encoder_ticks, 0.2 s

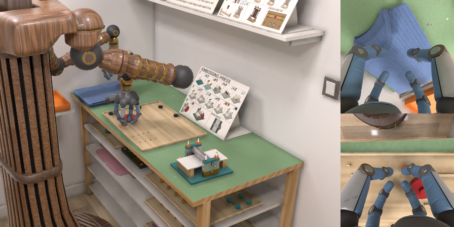R joints 19 72 -108 114 66 -82 63, 467 72 39, 0 0 -100, 80 59 0, 33, tips 0 -26 179, 28 -1 180, 1 27 179, -27 0 178. L joints 62 48 -58 94 44 -116 98, 665 508 136, 0 0 -100, 0 -100 0, 70, tips 0 45 179, 45 0 179, 0 -45 179, -45 0 179. Torso joints 371. Base. Camera -705 -1751 1030, 57 71 -40, 78 -62 1
2260,2865,825,3340,2798,1118,2765,33,0,-26,179,28,-1,180,1,27,179,-27,0,178,2750,2597,1393,3112,2553,729,3165,70,0,45,179,45,0,179,0,-45,179,-45,0,179,371,0,0,2048

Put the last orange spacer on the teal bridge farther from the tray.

2237,2872,844,3348,2810,1097,2787,33,0,-26,178,28,-1,179,1,27,178,-27,0,178,2751,2596,1393,3113,2552,730,3165,70,0,45,179,45,0,179,0,-45,179,-45,0,179,371,0,0,2048
